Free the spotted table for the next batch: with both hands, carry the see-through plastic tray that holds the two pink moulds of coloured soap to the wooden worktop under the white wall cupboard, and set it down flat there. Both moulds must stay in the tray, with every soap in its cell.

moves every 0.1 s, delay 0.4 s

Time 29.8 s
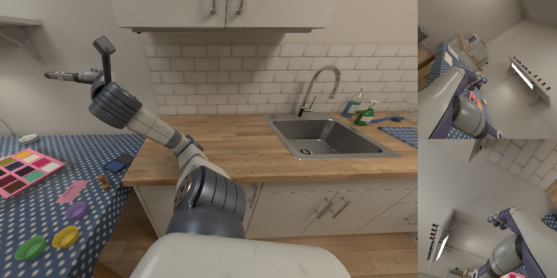C534 R410517352403483516514512598096t515488623i521606624m504606625r487607622l472604602e478590360 L363561220483483597598505518096t515512623i521394624m504394625r487393622l472396602e451629156 E415535

hold
E507501
E527502
E556504
E588506
E617508
E640510
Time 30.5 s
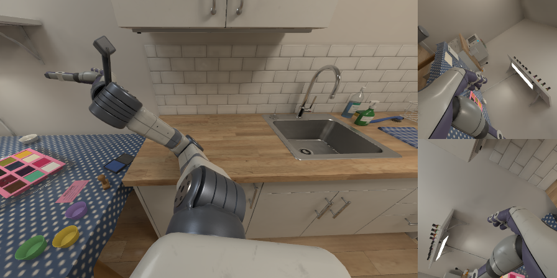C534 R411517352403483517515512598096t515488623i521606624m504606625r487607622l472604602e478590361 L363561221483483597598505518096t515512623i521394624m504394625r487393622l472396602e451629156 E415535

E655511
E662512
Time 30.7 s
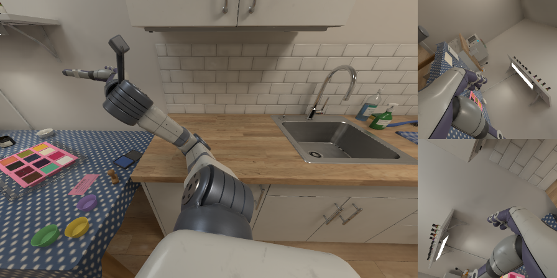C535 R422517360405483525523512597096t515488623i521606624m504606625r487607622l472604602e490589362 L363560232492483598599505509096t515512623i521394624m504394625r487393622l472396602e445629160 E420535

E660512
E649511
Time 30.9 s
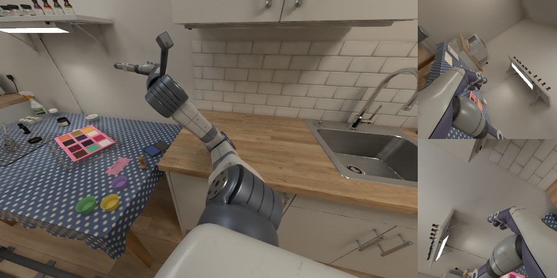C536 R453517374413483545544512589096t515488623i521606624m504606625r487607622l472604602e520589361 L367560263514483598599505487096t515512623i521394624m504394625r487393622l472396602e431629175 E433536

E629509
E603507
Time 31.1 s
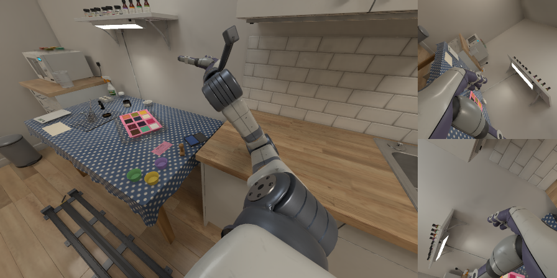C537 R501516382431483571570512571096t515488623i521606624m504606625r487607622l472604602e560589349 L385560303544483588590505456096t515512623i521394624m504394625r487393622l472396602e417628200 E452538

E570505
hold
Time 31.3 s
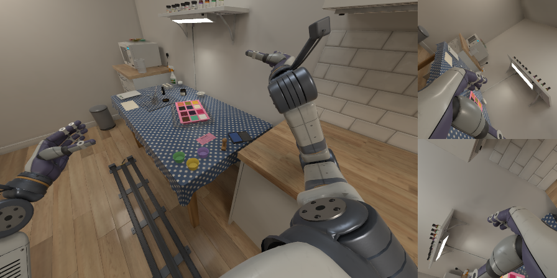C539 R553516373460483590590512542096t515488623i521606624m504606625r487607622l472604602e598588321 L418559339572483568569505428096t515512623i521394624m504394625r487393622l472396602e412628230 E472539

hold
hold
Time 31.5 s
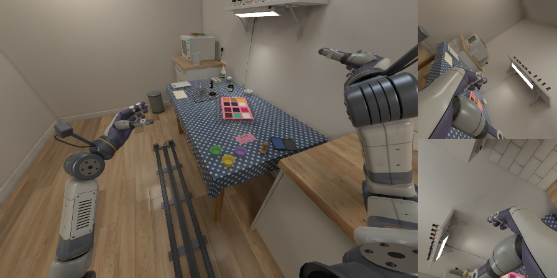C540 R594515351488483598598512514096t515488623i521606624m504606625r487607622l472604602e621588288 L454559359588483543545505411096t515512623i521394624m504394625r487393622l472396602e416627257 E489540

hold
hold
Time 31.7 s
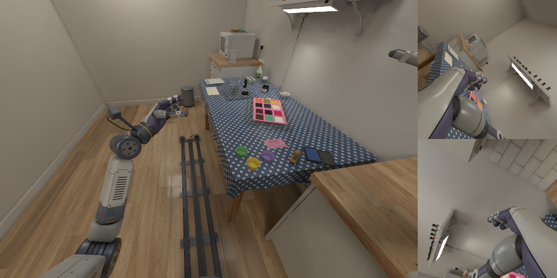C540 R614515332507483598599512495096t515488623i521606624m504606625r487607622l472604602e630587265 L479558365595483526528505404096t515512623i521394624m504394625r487393622l472396602e423627272 E500541

hold
hold
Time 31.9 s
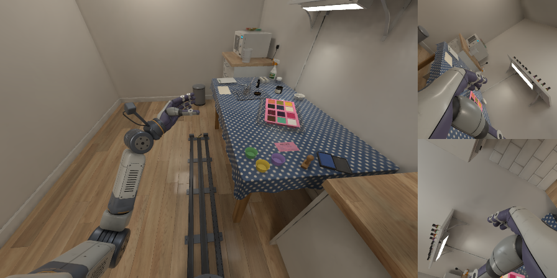C541 R620515326512483598599512490096t515488623i521606624m504606625r487607622l472604602e631587258 L486558366596483521522505403096t515512623i521394624m504394625r487393622l472396602e425627276 E503541

hold
B502500498
B504500494
B506501491
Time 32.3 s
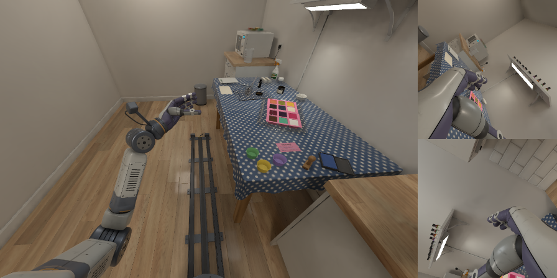C541 R620515325512483598599512489096t515488623i521606624m504606625r487607622l472604602e631587258 L487558366596483521522505403096t515512623i521394624m504394625r487393622l472396602e426627277 E503541

B508502488
B510501486
B512501483
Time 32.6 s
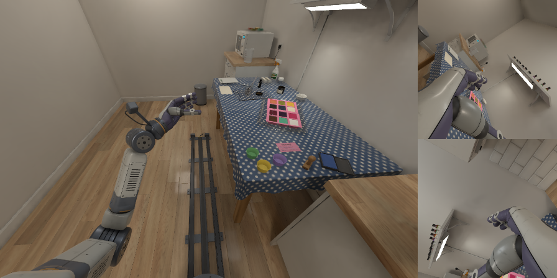C541 R620515325512483598599512489096t515488623i521606624m504606625r487607622l472604602e631587258 L487558367596483521522505403096t515512623i521394624m504394625r487393622l472396602e426627277 E503541

B515503479
B517504476
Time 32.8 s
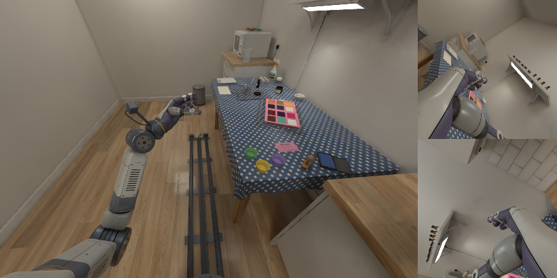C541 R620515325512483598599512489096t515488623i521606624m504606625r487607622l472604602e631587258 L486558367596483521522505403096t515512623i521394624m504394625r487393622l472396602e425627277 E503541

B519504474
B522504471
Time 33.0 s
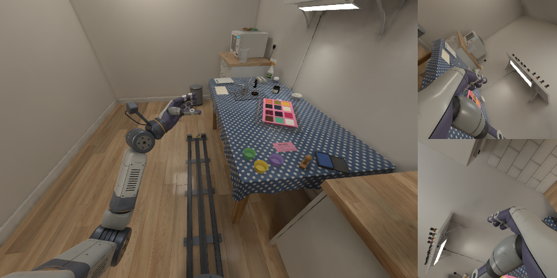C541 R620515325512483598599512490096t515488623i521606624m504606625r487607622l472604602e632587258 L487558367596483521522505403096t515512623i521394624m504394625r487393622l472396602e426627277 E503541

B525505468
B527507466
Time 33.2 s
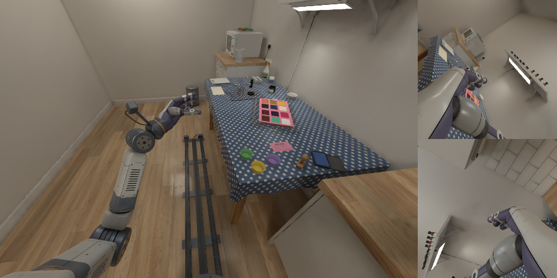C541 R620515325512483598599512490096t515488623i521606624m504606625r487607622l472604602e631587258 L486558367596483521522505403096t515512623i521394624m504394625r487393622l472396602e425627277 E503541

B530509464
B533510461
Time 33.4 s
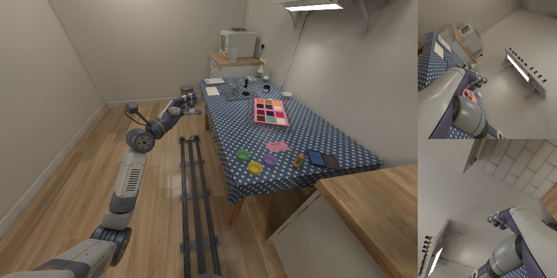C541 R620515325512483598599512490096t515488623i521606624m504606625r487607622l472604602e632587258 L487558367596483521522505403096t515512623i521394624m504394625r487393622l472396602e426627277 E503541

B536512458
B538515456
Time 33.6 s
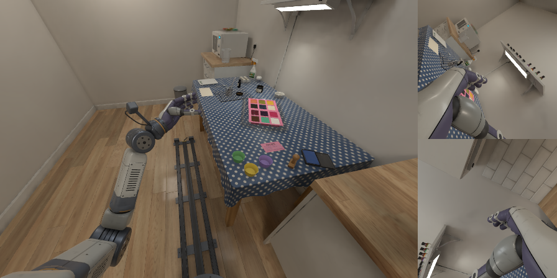C541 R620515325512483598599512490096t515488623i521606624m504606625r487607622l472604602e631587258 L487558367596483521522505403096t515512623i521394624m504394625r487393622l472396602e425627277 E503541

B540517454
B543519452
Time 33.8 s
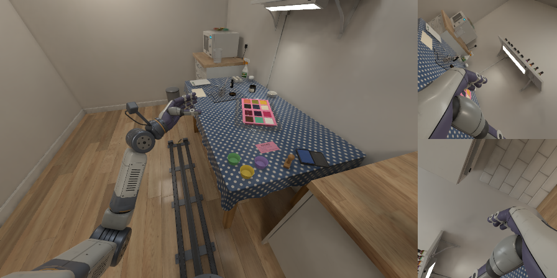C541 R620515325512483598599512490096t515488623i521606624m504606625r487607622l472604602e631587258 L487558367596483521522505403096t515512623i521394624m504394625r487393622l472396602e425627277 E503541

B545522450
B547526448
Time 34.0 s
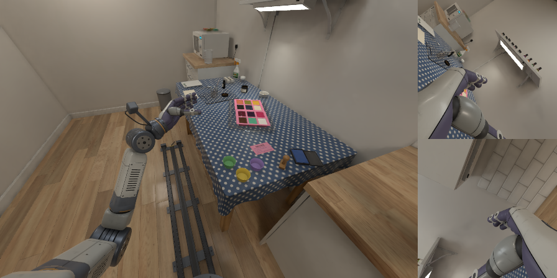C541 R620515325512483598599512490096t515488623i521606624m504606625r487607622l472604602e631587258 L487558367596483521522505403096t515512623i521394624m504394625r487393622l472396602e426627277 E503541

B549529446
B551532445
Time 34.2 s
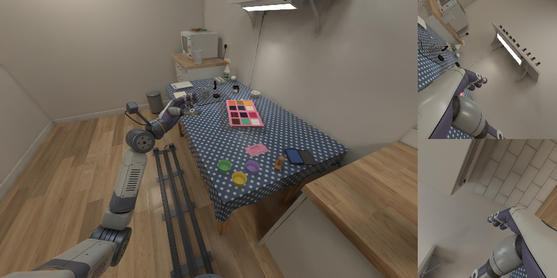C541 R620515325512483598599512490096t515488623i521606624m504606625r487607622l472604602e631587258 L487558367596483521522505403096t515512623i521394624m504394625r487393622l472396602e425627277 E503541

B552536443
B551540443
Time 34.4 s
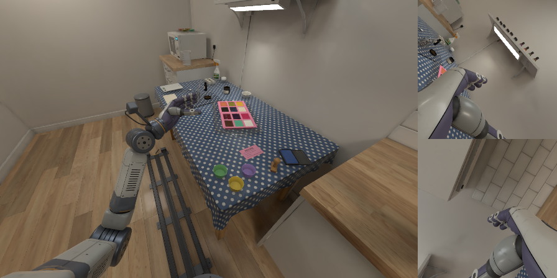C541 R620515325512483598599512490096t515488623i521606624m504606625r487607622l472604602e631587258 L487558367596483521522505403096t515512623i521394624m504394625r487393622l472396602e425627277 E503541

B552544441
B552547440
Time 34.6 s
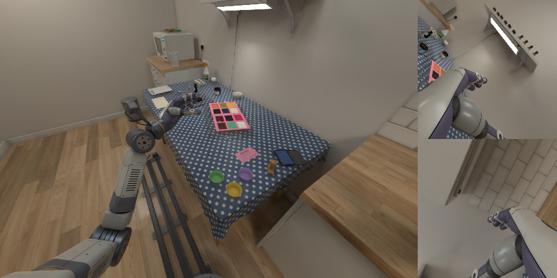C541 R620515325512483598599512490096t515488623i521606624m504606625r487607622l472604602e631587258 L487558367596483521522505403096t515512623i521394624m504394625r487393622l472396602e426627277 E503541

B551551439
B550555438
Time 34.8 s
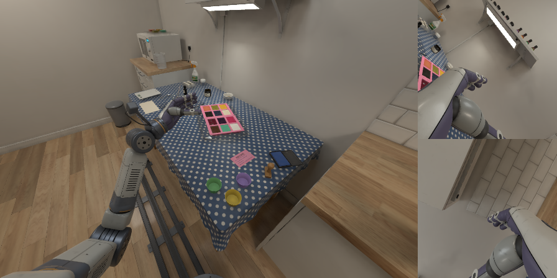C541 R620515325512483598599512490096t515488623i521606624m504606625r487607622l472604602e631587258 L487558367596483521522505403096t515512623i521394624m504394625r487393622l472396602e425627277 E503541

B549558438
B546560438
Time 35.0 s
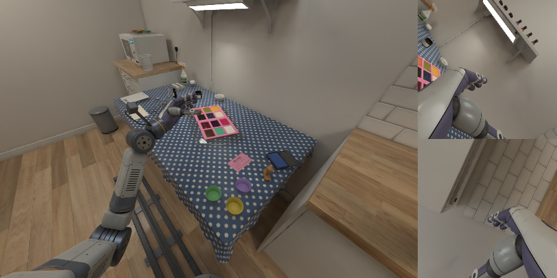C541 R620515325512483598599512490096t515488623i521606624m504606625r487607622l472604602e631587258 L487558367596483521522505403096t515512623i521394624m504394625r487393622l472396602e426627277 E503541

B544564436
B541566436
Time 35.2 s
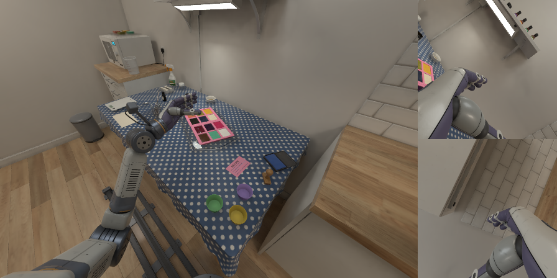C541 R620515325512483598599512490096t515488623i521606624m504606625r487607622l472604602e631587258 L487558367596483521522505403096t515512623i521394624m504394625r487393622l472396602e425627277 E503541

B538568437
B535570437
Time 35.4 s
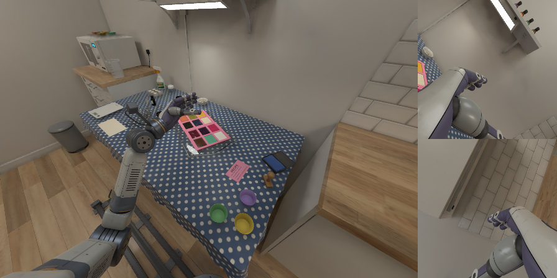C541 R620515325512483598599512490096t515488623i521606624m504606625r487607622l472604602e632587257 L487558367596483521522505403096t515512623i521394624m504394625r487393622l472396602e426627277 E503541

B531571438
B528572438
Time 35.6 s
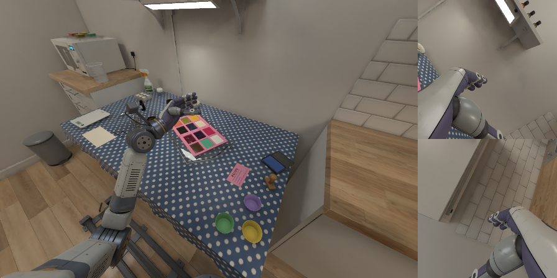C541 R620515325512483598599512490096t515488623i521606624m504606625r487607622l472604602e631587257 L487558367596483521522505403096t515512623i521394624m504394625r487393622l472396602e425627277 E503541

B524571438
B520571438
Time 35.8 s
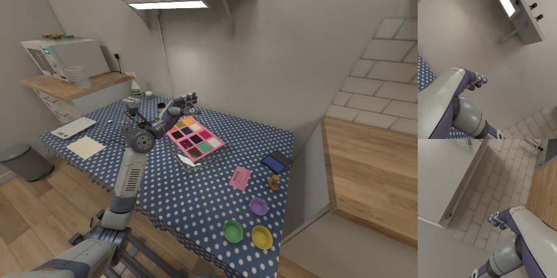C541 R620515325512483598599512490096t515488623i521606624m504606625r487607622l472604602e631587258 L487558367596483521522505403096t515512623i521394624m504394625r487393622l472396602e425627277 E503541

B516570439
B513568441
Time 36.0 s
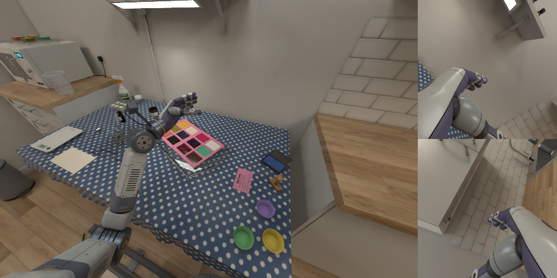C541 R620515325512483598599512490096t515488623i521606624m504606625r487607622l472604602e631587257 L487558366596483521522505403096t515512623i521394624m504394625r487393622l472396602e426627277 E503541

B509566442
B506565443
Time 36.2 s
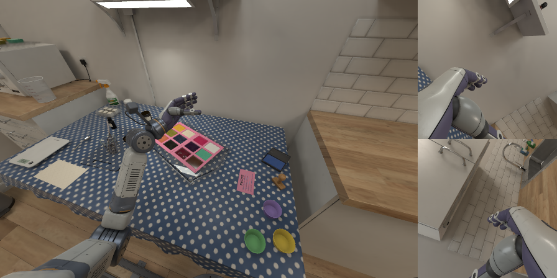C541 R620515325512483598599512490096t515488623i521606624m504606625r487607622l472604602e631587257 L487558366596483521522505403096t515512623i521394624m504394625r487393622l472396602e426627277 E503541

B503561445
B501558447
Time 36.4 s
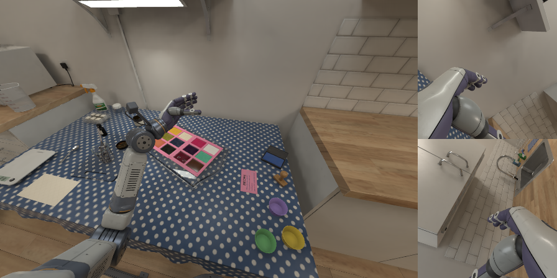C541 R620515325512483598599512490096t515488623i521606624m504606625r487607622l472604602e631587257 L487558366596483521522505403096t515512623i521394624m504394625r487393622l472396602e426627277 E503541

B499556448
B496553450
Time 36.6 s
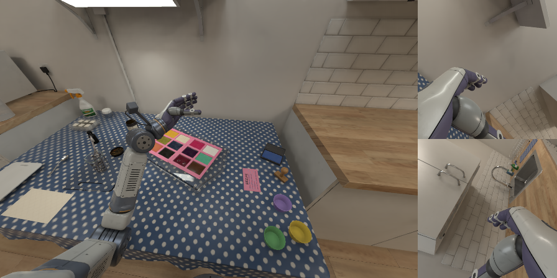C541 R620515325512483598599512490096t515488623i521606624m504606625r487607622l472604602e631587257 L487558366596483521522505403096t515512623i521394624m504394625r487393622l472396602e426627276 E503541

B494549451
B493546453
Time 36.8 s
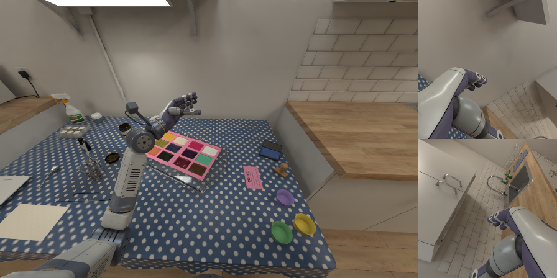C541 R620515325512483598599512490096t515488623i521606624m504606625r487607622l472604602e632587257 L487558367596483521522505403096t515512623i521394624m504394625r487393622l472396602e426627277 E503541

B493542456
B492538459
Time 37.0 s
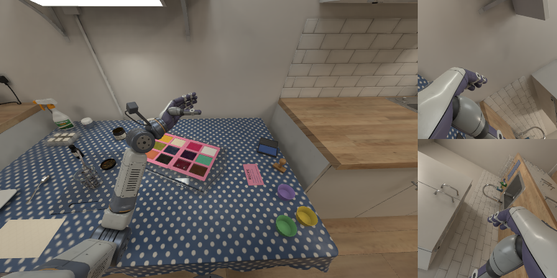C541 R620515325512483598599512490096t515488623i521606624m504606625r487607622l472604602e631587257 L487558366596483521522505403096t515512623i521394624m504394625r487393622l472396602e426627277 E503541

B491534461
B491532462
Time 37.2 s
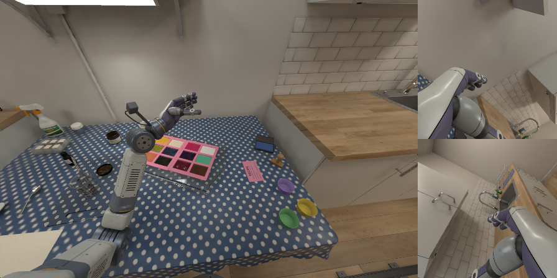C541 R620515325512483598599512490096t515488623i521606624m504606625r487607622l472604602e632587257 L487558367596483521522505403096t515512623i521394624m504394625r487393622l472396602e426627277 E503541

B491529465
B491526469
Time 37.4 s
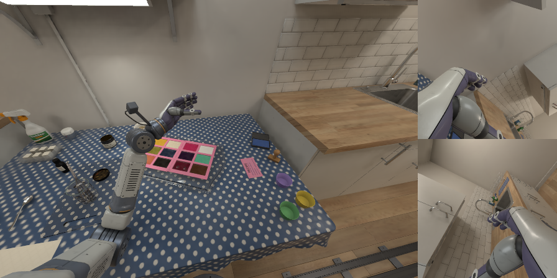C541 R620515325512483598599512490096t515488623i521606624m504606625r487607622l472604602e631587258 L487558367596483521522505403096t515512623i521394624m504394625r487393622l472396602e426627277 E503541

B491523471
B492520474
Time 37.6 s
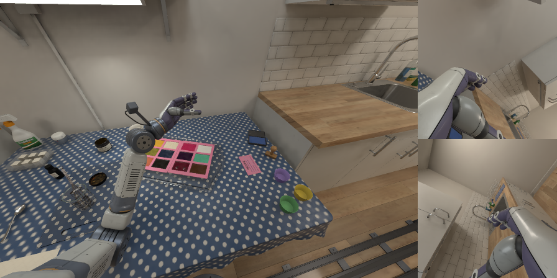C541 R620515325512483598599512490096t515488623i521606624m504606625r487607622l472604602e632587257 L487558366596483521522505403096t515512623i521394624m504394625r487393622l472396602e426627276 E503541

B493517476
B493514479
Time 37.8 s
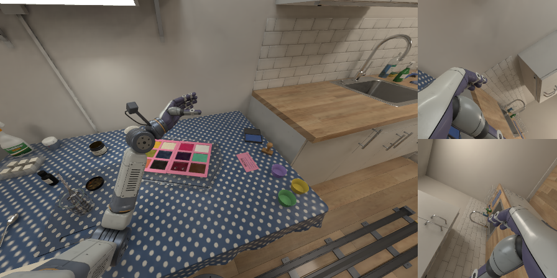C541 R620515325512483598599512490096t515488623i521606624m504606625r487607622l472604602e632587258 L487558367596483521522505403096t515512623i521394624m504394625r487393622l472396602e426627277 E503541

B494512482
B495511485
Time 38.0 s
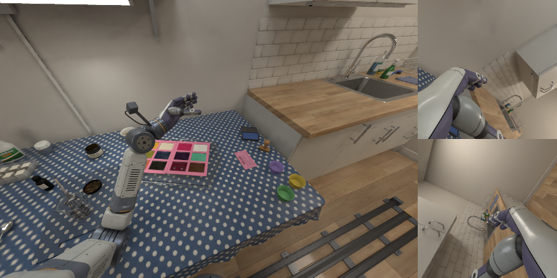C541 R620515325512483598599512490096t515488623i521606624m504606625r487607622l472604602e632587257 L487558366596483521522505403096t515512623i521394624m504394625r487393622l472396602e426627277 E503541

B496508489
B497506492
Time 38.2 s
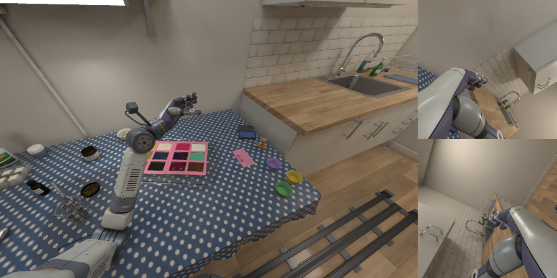C541 R620515325512483598599512490096t515488623i521606624m504606625r487607622l472604602e632587258 L487558367596483521522505403096t515512623i521394624m504394625r487393622l472396602e426627277 E503541

B498504494
hold
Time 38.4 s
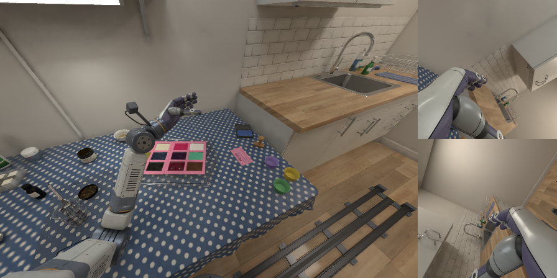C541 R620515325512483598599512490096t515488623i521606624m504606625r487607622l472604602e631587258 L487558367596483521522505403096t515512623i521394624m504394625r487393622l472396602e426627277 E503541

hold
hold
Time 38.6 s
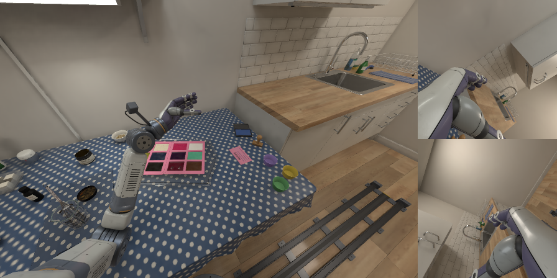C541 R620515325512483598599512490096t515488623i521606624m504606625r487607622l472604602e632587258 L487558367596483521522505403096t515512623i521394624m504394625r487393622l472396602e426627277 E503541

R496506507498499501500 L496505513498499501500
R490512514496498502500 L490510526495498501500
